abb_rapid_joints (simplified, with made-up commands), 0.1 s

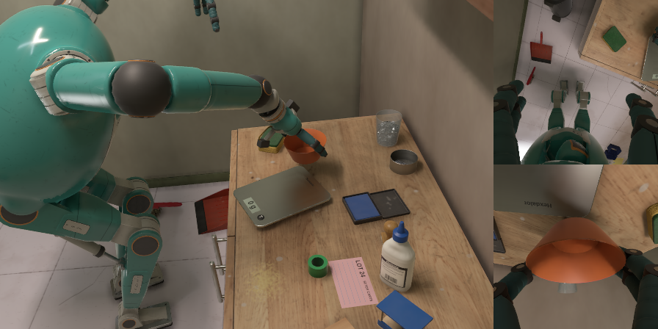R joints -47 121 61 111 -107 32 131, 568 -338 94, 55 15 -82, -27 96 0, 91, tips 0 -56 145, 12 51 147, -12 53 146. L joints 152 44 -80 91 -58 97 -8, 439 -22 343, 0 0 -100, 0 -100 0, 126, tips 0 75 145, 12 -74 147, -12 -74 147. Torso joints 302. Camera 199 -1212 738, 19 78 -59, 94 -31 -11
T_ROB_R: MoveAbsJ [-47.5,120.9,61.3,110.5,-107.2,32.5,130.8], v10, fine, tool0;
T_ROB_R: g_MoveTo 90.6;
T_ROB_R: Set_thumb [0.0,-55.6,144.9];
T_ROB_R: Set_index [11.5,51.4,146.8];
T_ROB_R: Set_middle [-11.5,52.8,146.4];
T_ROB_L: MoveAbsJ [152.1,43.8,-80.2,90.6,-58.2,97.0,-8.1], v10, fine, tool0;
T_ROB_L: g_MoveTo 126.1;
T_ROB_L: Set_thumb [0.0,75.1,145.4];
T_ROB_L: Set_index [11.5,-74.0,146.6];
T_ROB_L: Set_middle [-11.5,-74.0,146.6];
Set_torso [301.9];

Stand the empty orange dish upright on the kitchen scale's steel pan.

T_ROB_R: MoveAbsJ [-46.7,113.0,59.7,116.3,-110.1,34.2,131.4], v400, fine, tool0;
T_ROB_R: g_MoveTo 75.6;
T_ROB_R: Set_thumb [0.0,-46.9,145.6];
T_ROB_R: Set_index [11.5,43.5,147.6];
T_ROB_R: Set_middle [-11.5,44.8,147.5];
